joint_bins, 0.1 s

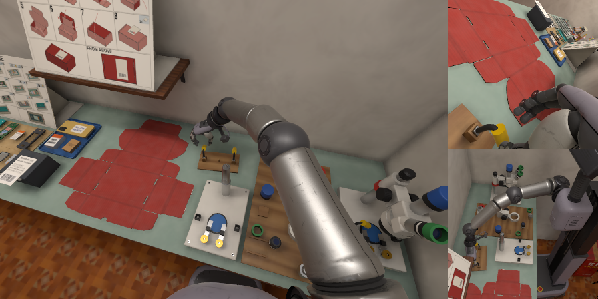R joints 98 -13 21 41 22 -48 -87, 570 128 101, 0 0 -100, 3 100 0, 34, tips 12 16 104, 20 62 106, 6 62 106, -9 34 55. Torso joints 819. Base. Camera 124 6 683, 59 5 -81, 8 -100 0

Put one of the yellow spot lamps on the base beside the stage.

124 128 128 125 127 128 127 107 128 128 128 128 128 128 128 128 128 128 128 128 128 128 128 128
